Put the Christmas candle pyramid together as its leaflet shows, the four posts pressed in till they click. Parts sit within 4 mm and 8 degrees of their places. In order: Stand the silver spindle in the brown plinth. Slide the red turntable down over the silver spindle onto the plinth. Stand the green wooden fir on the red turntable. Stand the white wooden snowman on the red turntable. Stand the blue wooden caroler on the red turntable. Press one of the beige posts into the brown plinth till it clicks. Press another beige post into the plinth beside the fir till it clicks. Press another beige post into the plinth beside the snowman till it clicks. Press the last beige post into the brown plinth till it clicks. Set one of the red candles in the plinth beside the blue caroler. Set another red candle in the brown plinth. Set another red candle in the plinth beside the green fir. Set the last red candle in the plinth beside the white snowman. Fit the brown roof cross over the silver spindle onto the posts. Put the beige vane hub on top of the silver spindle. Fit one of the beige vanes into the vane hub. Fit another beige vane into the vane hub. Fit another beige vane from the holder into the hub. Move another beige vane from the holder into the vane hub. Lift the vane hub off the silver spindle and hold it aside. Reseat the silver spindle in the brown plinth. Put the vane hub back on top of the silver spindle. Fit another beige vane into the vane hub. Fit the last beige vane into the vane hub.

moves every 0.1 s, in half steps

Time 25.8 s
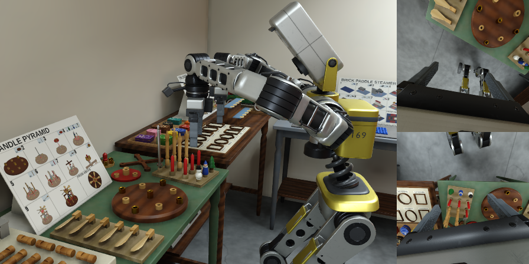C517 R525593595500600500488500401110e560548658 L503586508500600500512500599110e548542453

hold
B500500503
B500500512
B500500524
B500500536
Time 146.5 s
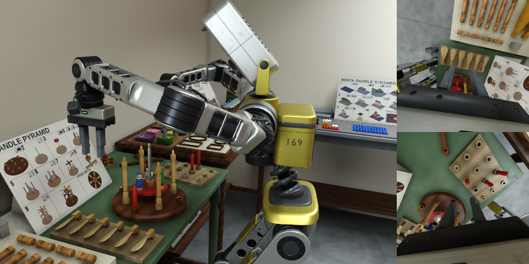C517 R477615600500600499585501553033e527556653 L437586473500600500408500538036e493545430

R509552532503496500500
R507560520e510518510
R503562512
R501550506502500501500
R500536503
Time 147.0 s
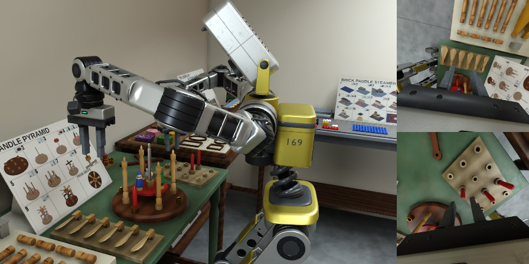C517 R478630606500600500584500554033e528561655 L437586473500600500408500538036e493545430

R500518500
hold
hold
hold
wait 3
R499514502
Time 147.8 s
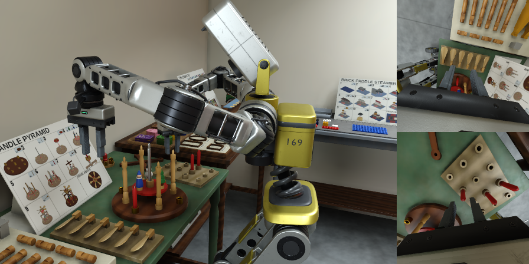C517 R478632606500600500584500554033e528562655 L437586473500600500408500538036e493545430

R500530503
R502546501498500499500
R500554500
R500546500
R500530500
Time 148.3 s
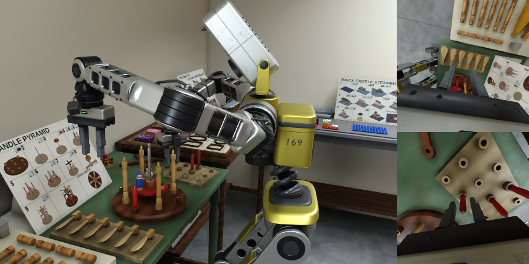C517 R478645606501600500584500554033e526567655 L437586473500600500408500538036e493545430

R500514500
hold
hold
R500500500500500500467
hold
hold
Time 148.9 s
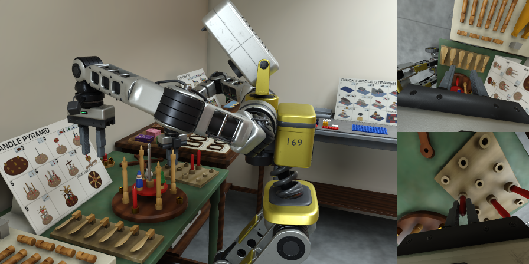C517 R478646606500600500584500554016e526568655 L437586473500600500408500538036e493545430

hold
hold
hold
R500484500
R498466499
R494454495e501476498
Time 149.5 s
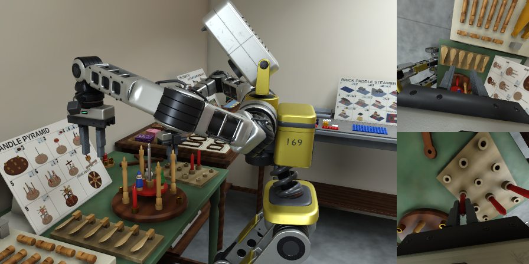C517 R478641606500600500584500554013e527567655 L437586473500600500408500538036e493545430

R483450492e492470491
R466460482e475482483
R448476473e456490472
R431486462e440490457
R420488456
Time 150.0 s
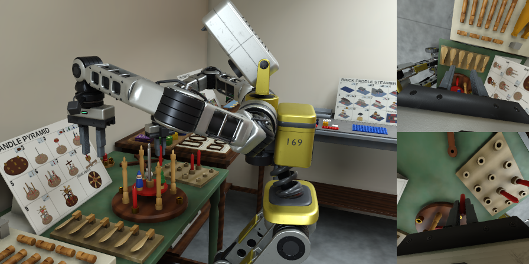C517 R464633598501600500584499555013e517562648 L437586473500600500408500538036e493545430

R424488452
R430488449500500503500
R437488444
R443490439
R454490432
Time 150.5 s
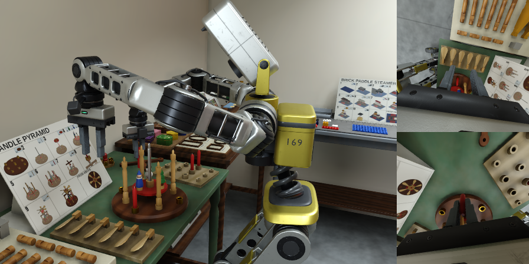C517 R448630585500600500584500555013e501562631 L437586473500600500408500538036e493545430

R460488427
R464488422
R468490420
R475498431
R480508444
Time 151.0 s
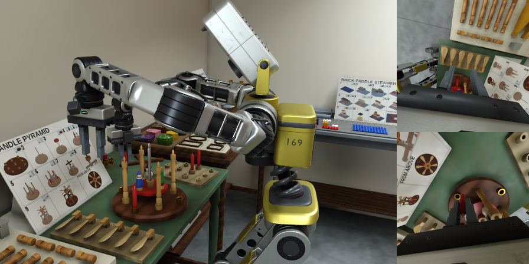C517 R438628563500600500584500554013e492563612 L437586473500600500408500538036e493545430

R486524459
R489534472
R494536485
R498530493
R498516499
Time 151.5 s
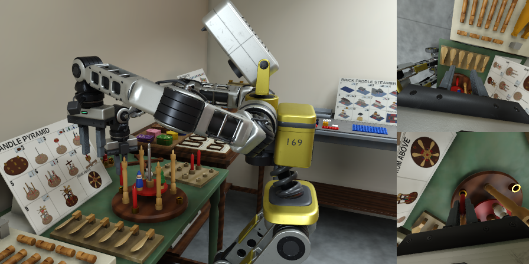C517 R436636557500600500584500555013e489568604 L437586473500600500408500538036e493545430

hold
hold
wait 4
R501506498
R501512498
R501516498
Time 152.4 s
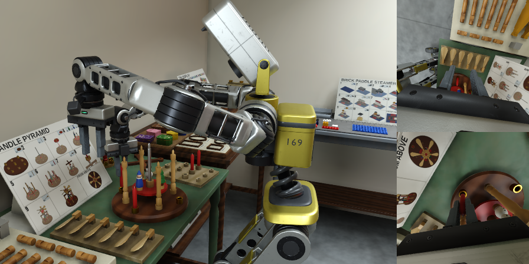C517 R436637557500600500584500555013e489569604 L437586473500600500408500538036e493545430

R500516500
R500516500
R500518500
R500518500
R500516500
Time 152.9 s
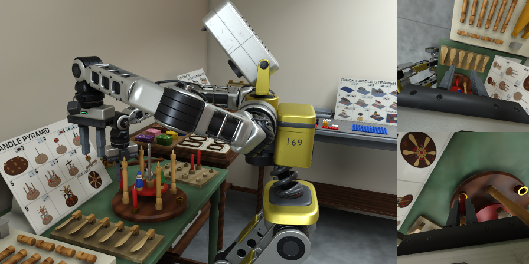C517 R436642557500600500584500554013e489572604 L437586473500600500408500538036e493545430

hold
hold
R500502500
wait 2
R500502500500500500514
hold
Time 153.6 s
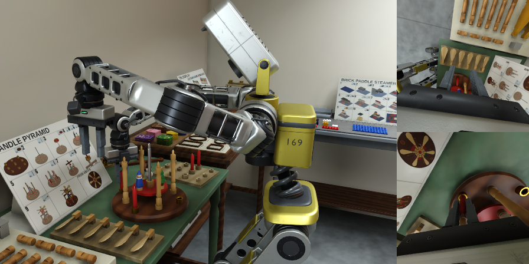C517 R436643557500600500584500555027e489572604 L437586473500600500408500538036e493545430

hold
hold
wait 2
R500484500
R500464500
R500442500
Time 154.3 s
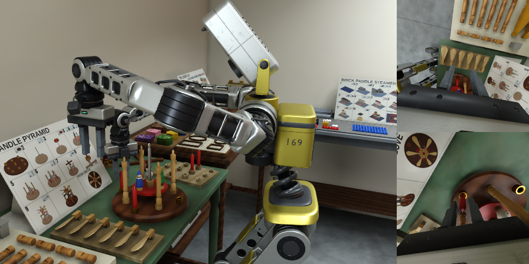C517 R436639557500600500584500555027e489570604 L437586473500600500408500538036e493545430

R500432503
R505438514500498497500
R509454527
R515476547497496498500
R522492567497494498500
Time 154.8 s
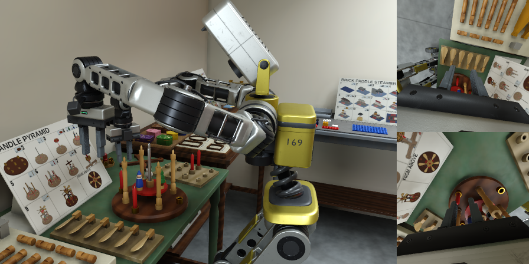C517 R438625563501600499583500556027e491563611 L437586473500600500408500538036e493545430

R528500582495494496500e532492580
R530502589495492496503e538496582
R531502584495492496500e540496573
R531502574495494496500e537498561
R533500565496494495500e539500555
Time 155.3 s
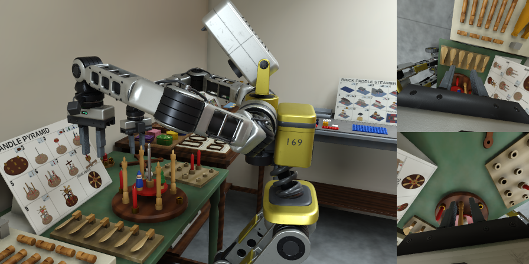C517 R447626587504600494578500562030e502562632 L437586473500600500408500538036e493545430

R538502562496494495500e540506553
R544502554495494496500
R549502548497494498500
R554502541498494496500
R559502538496494495503
